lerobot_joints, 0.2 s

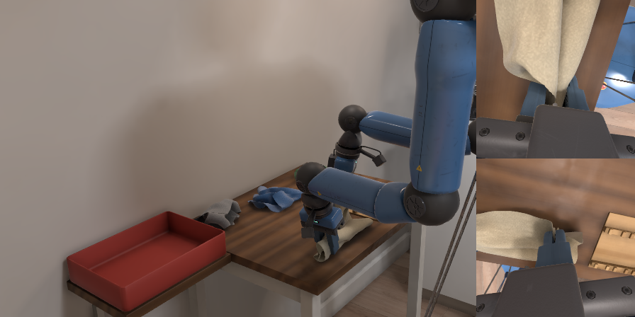R joints -23 5 97 0 -94 -2, 464 -54 90, 12 6 -99, 42 -91 0, 2. L joints -9 -5 94 19 -83 -76, 403 89 20, 4 -34 -94, -99 -11 0, 25. Torso joints 738. Base. Camera -336 1121 702, 67 -66 -33, -71 -70 -5
{"right_j1.pos": -22.8, "right_j2.pos": 5.0, "right_j3.pos": 96.7, "right_j4.pos": 0.2, "right_j5.pos": -93.9, "right_j6.pos": -2.1, "right_grip.pos": 2, "left_j1.pos": -9.3, "left_j2.pos": -5.4, "left_j3.pos": 93.6, "left_j4.pos": 19.2, "left_j5.pos": -82.9, "left_j6.pos": -75.7, "left_grip.pos": 27, "t1.pos": 738.0, "forward.pos": 0.0, "left.pos": 0.0, "turn_left.pos": 0.0}

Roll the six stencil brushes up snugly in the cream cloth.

{"right_j1.pos": -22.1, "right_j2.pos": 6.1, "right_j3.pos": 95.3, "right_j4.pos": 0.3, "right_j5.pos": -93.5, "right_j6.pos": -2.7, "right_grip.pos": 3, "left_j1.pos": -9.2, "left_j2.pos": -4.6, "left_j3.pos": 92.9, "left_j4.pos": 19.2, "left_j5.pos": -83.0, "left_j6.pos": -75.4, "left_grip.pos": 24, "t1.pos": 738.0, "forward.pos": 0.1, "left.pos": 0.0, "turn_left.pos": 0.0}
